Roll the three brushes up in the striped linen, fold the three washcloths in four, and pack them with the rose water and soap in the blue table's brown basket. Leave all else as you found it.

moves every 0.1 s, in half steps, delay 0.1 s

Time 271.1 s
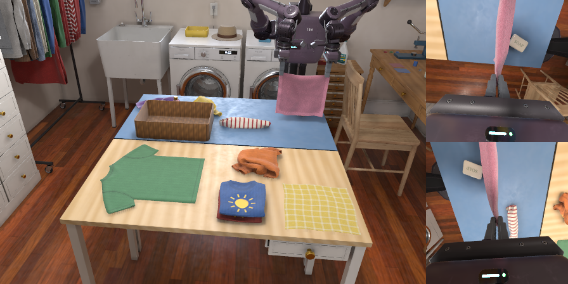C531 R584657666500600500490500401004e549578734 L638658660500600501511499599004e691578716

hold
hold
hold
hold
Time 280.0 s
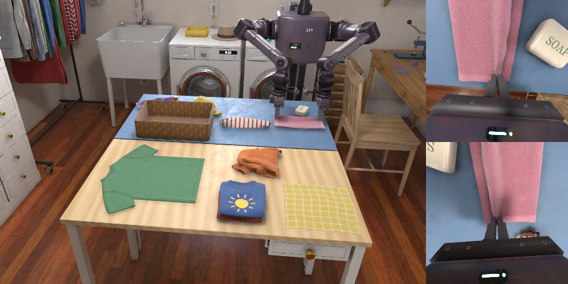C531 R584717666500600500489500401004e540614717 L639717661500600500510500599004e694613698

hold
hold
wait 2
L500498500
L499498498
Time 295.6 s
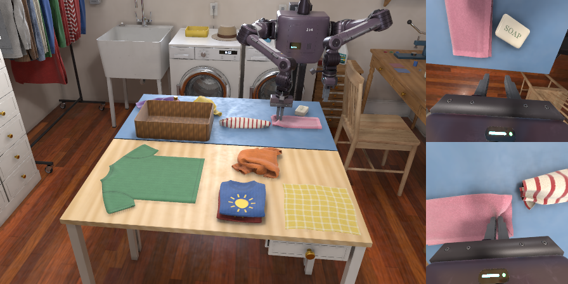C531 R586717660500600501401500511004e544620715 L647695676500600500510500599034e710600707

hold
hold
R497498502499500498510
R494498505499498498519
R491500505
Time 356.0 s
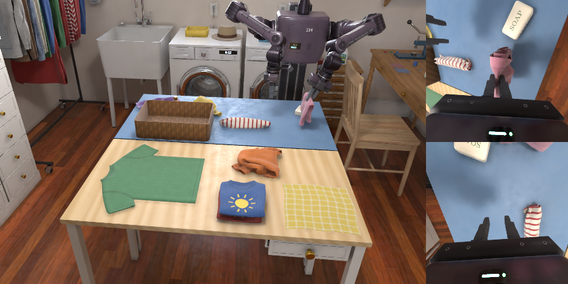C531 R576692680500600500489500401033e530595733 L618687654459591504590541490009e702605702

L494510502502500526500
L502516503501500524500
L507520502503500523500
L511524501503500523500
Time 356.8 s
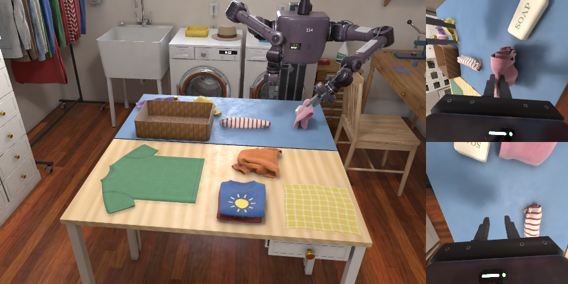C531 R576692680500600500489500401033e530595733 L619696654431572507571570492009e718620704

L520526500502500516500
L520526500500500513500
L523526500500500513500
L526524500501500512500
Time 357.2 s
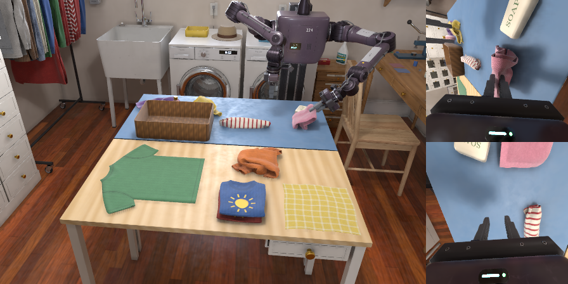C531 R576692680500600500489500401033e530595733 L624703653423563508563577493009e723628706

L526522500501500512500
L526522500500500510500
L527520499500500510500
L527516499501500507500
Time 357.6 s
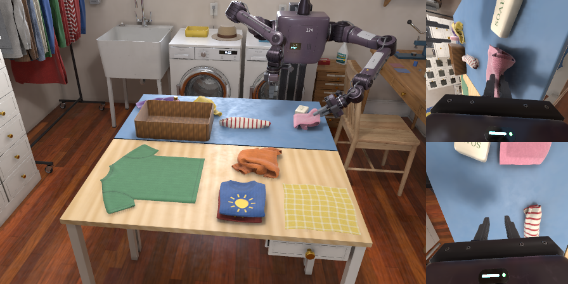C531 R576692680500600500489500401033e530595733 L630708653418557509557582494009e726633708

L527514499501500507500
L527512499501500507500
L528510501501500507500
L530506500501500507500
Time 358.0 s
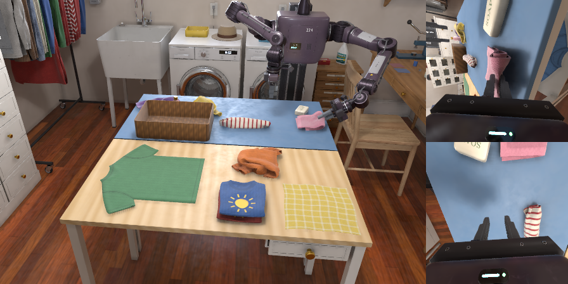C531 R576692680500600500489500401033e530595733 L636712652415552509552585494009e728636710

L530506500501500507500
L530508500501500507500
L529508498
L527510499
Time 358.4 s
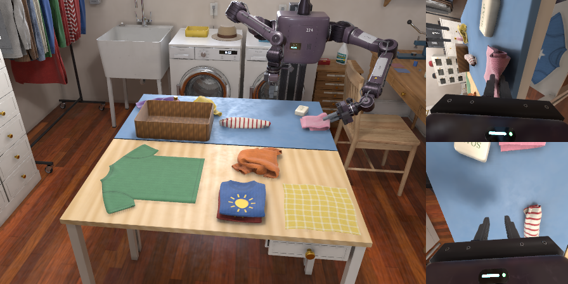C531 R576692680500600500489500401033e530595733 L643714651413548509548588495009e731639711

L526512500
L526514500501500502500
L522514498
L511510501
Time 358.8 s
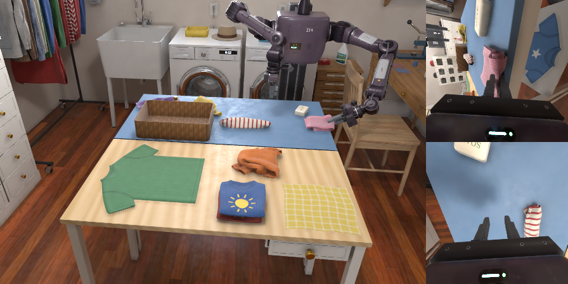C531 R576692680500600500489500401033e530595733 L649717650412547509547588495009e731640712

hold
hold
hold
L501500502499498498535
hold
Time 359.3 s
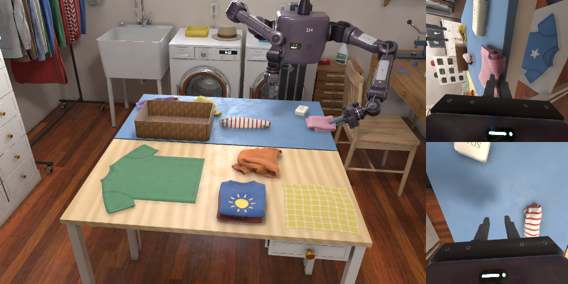C531 R576692680500600500489500401033e530595733 L650718650412547510546588495009e731641712

hold
L500500503
hold
hold
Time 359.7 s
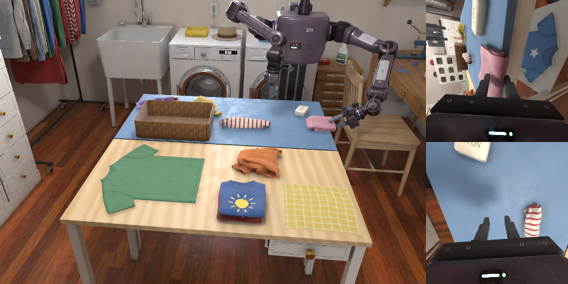C531 R577692680500600500489500401033e530595733 L650719650412547509547588495039e732641713

hold
hold
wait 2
L497496502
hold
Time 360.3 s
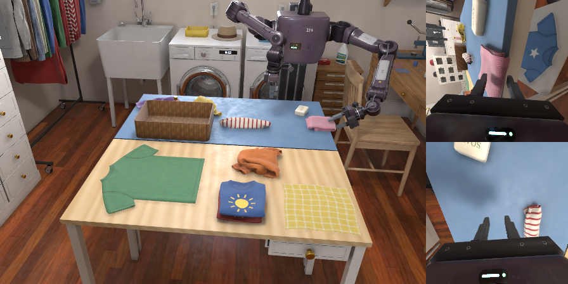C531 R577692680500600500490500401033e530595733 L650719650412547509547588495044e732641713

L498498501
hold
hold
L527484499500502500500
L553472497
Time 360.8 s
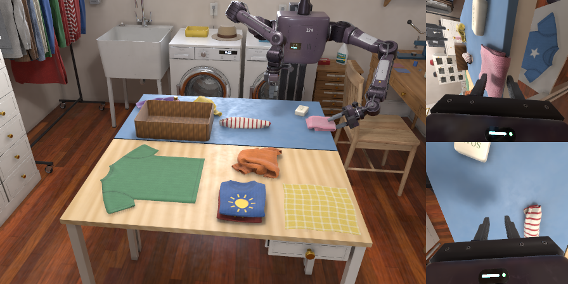C531 R576692680500600500489500401033e530595733 L650718650412547509547588495044e731641712

L552470495
L534472499
L518474504503498498500
L509474505502494493500
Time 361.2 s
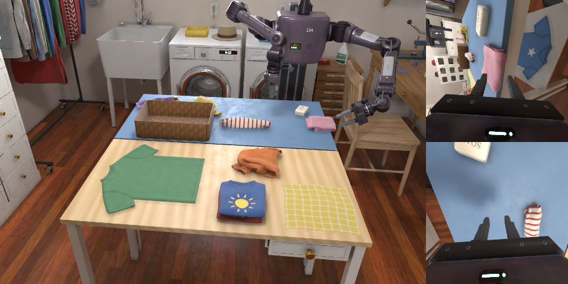C531 R577692680500600500489500401033e530595733 L660713649412547509547588495044e735637715

L503476508501490489500
L505476509502486486497
L506478511502484483500
L505480514503480480500
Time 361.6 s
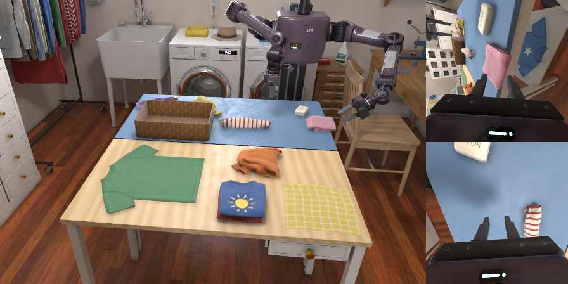C531 R577692680500600500489500401033e530595733 L662707650416555502555584501044e740632719

L504480515503478478500e520470522
L505480514502476476500e514472522
L507482515503474475500e513478520
L506482518503474475500e511478517
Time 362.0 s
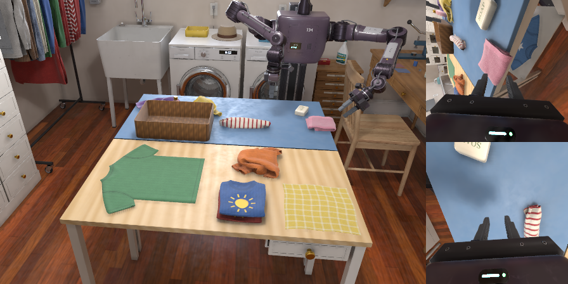C531 R577692680500600500490500401033e530595733 L663704652426566491566575511041e745625725

L503482518504474476500
L505482516506474478497
L505484516503474480500
L504484515502476483500
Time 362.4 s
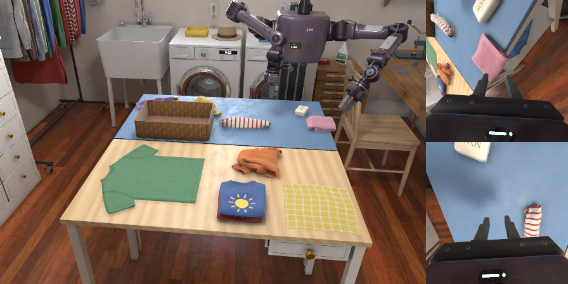C531 R577692680500600500489500401033e530595733 L665700656444580479574560530038e748621729

L502484516505478484500
L498484517506478485500
L494484515507478487500
L492484516509476488497
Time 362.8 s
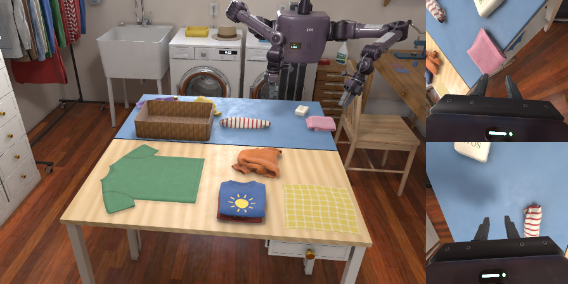C531 R577692680500600500489500401033e530595733 L665697659458587473574550545038e747619729

L491486517509476488500
L489486519509476488500
L486486518510476490500
L485486517510476490500
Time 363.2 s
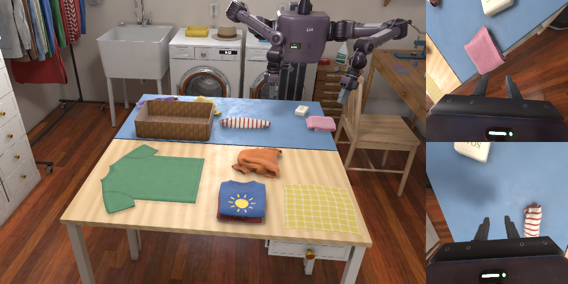C531 R577692680500600500489500401033e530595733 L663694663471592473568540561037e743615725

L482486516511476489500e457470465
L479486519513476490500e457470467
L479488519512476493500
L479488519512476493500
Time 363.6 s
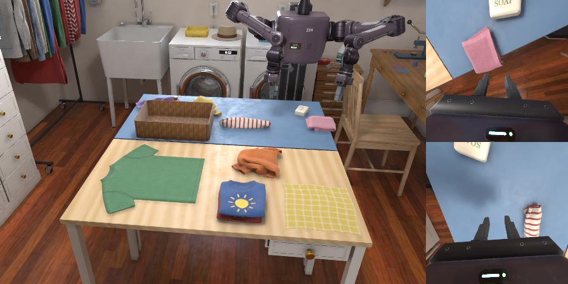C531 R576692680500600500489500401033e530595733 L659691666482596476558530576035e736609719

L479490519512476493500
L476490518512476493500
L475490520514476495500e450476475
L473492518514476495500e450468481
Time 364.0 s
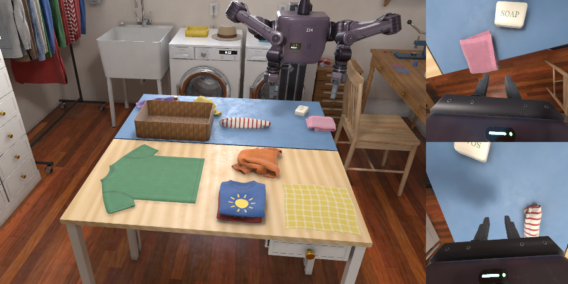C531 R576692680500600500489500401033e530595733 L654689670491598483544519588035e727606713

L473492518512478496500e451474482
L472492519512478496497e452478484
L472492519512476496500e452476487
L471494518510476497500e451478490
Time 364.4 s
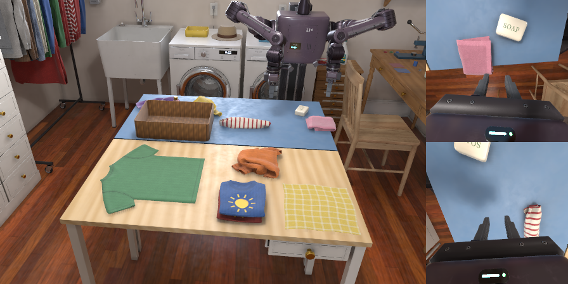C531 R576692680500600500489500401033e530595733 L648688674497600492528509596035e717600710

L469494516512476499500e456486489
L472494516512478499500e460488491
L484496512506486498500
L496498505502496499500
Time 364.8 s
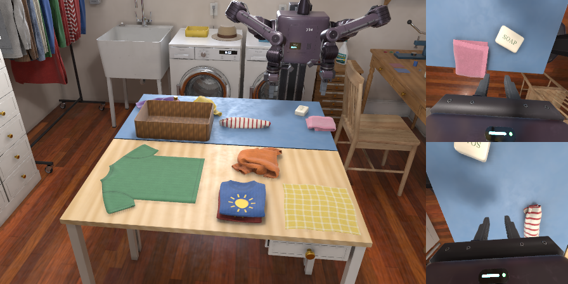C531 R576692680500600500489500401033e530595733 L642687677500600500511500599032e708595708

hold
hold
hold
hold
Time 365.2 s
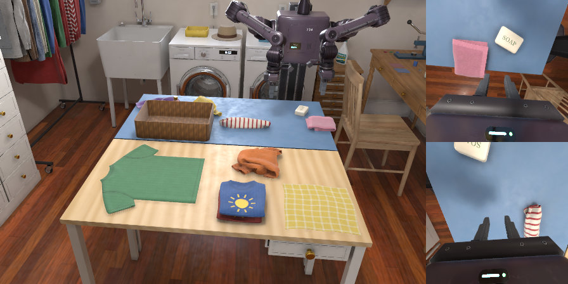C531 R576692680500600500489500401033e530595733 L642686677500600500511500599032e706595708

hold
hold
hold
L502500503
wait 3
B500498500
B499493500
B498485500
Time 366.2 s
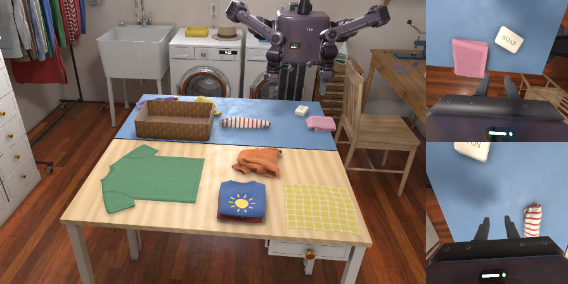C531 R576692680500600500489500401033e530595733 L642687677500600500511500599032e706595708

L497498502 B497476500
B496468500
B495461499
B494455499
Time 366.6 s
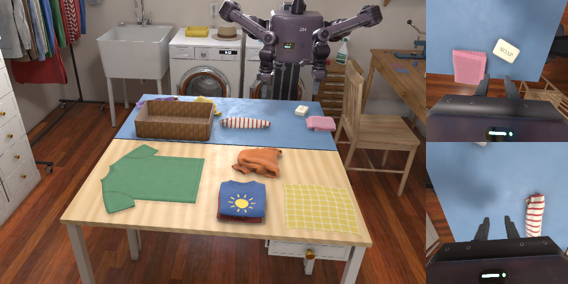C531 R565692682500600500489500401033e520595735 L631687680500600500511500599032e697595710

B494450499
B493445500
B493441500
B493438499
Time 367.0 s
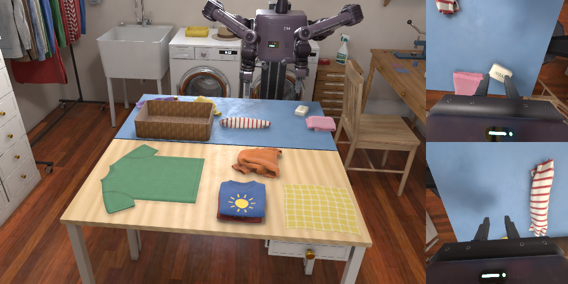C531 R542692688500600500489500401033e499595740 L608687685500600500511500599032e676595715

B492437499
B492436499
B492436499
B492437499
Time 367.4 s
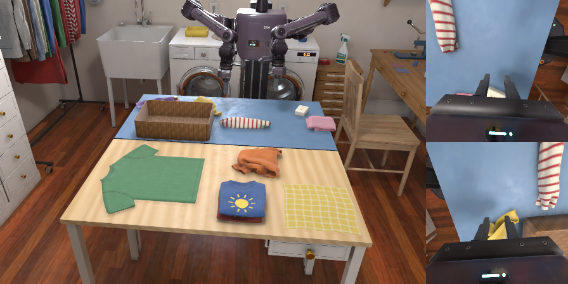C531 R517692693500600500489500401033e471595746 L583687690500600500511500599032e648595721

B492439500
B493442500
B494447499
B494452499
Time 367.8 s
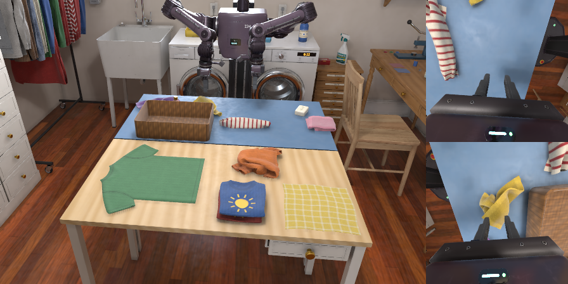C531 R490692700501600500489500401033e445595753 L556687697500600500511500599032e621595727

B495458500
B496464500
B496472500
B497479500
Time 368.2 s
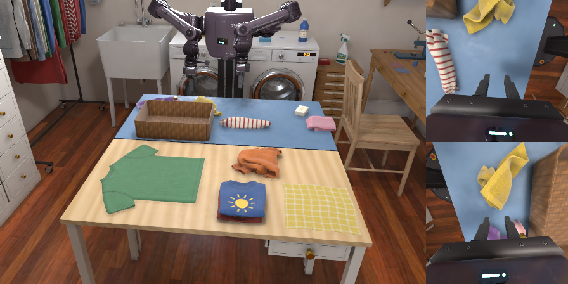C531 R470692705501600500489500401033e426595757 L535687701500600500511500599032e603595731

B498487500
hold
hold
hold
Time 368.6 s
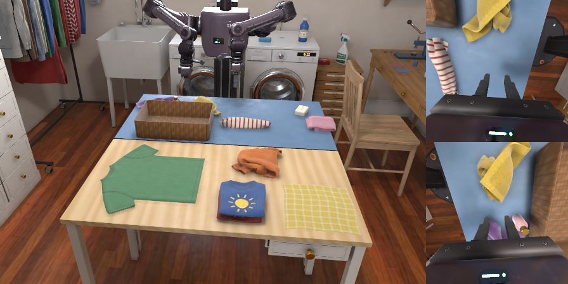C531 R465692706501600500489500401033e420595759 L531687703500600500511500599032e596595733

hold
hold
hold
hold
